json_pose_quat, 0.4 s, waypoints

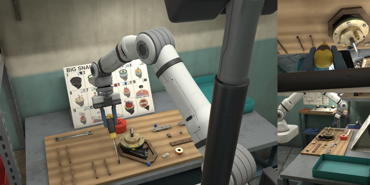R 550 205 1008, -43 0 -90, 0 -100 0, 32. Base. Camera -400 420 1704, 82 -29 -50, -34 -94 -1
{"arm": {"position": [0.550, 0.205, 1.008], "rotation": [0.001, 0.975, 0.001, -0.220], "gripper": 0.032}, "base": [0.000, 0.000, 0.000]}

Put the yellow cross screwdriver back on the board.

{"arm": {"position": [0.584, 0.205, 0.968], "rotation": [0.000, 0.991, -0.002, -0.131], "gripper": 0.025}}
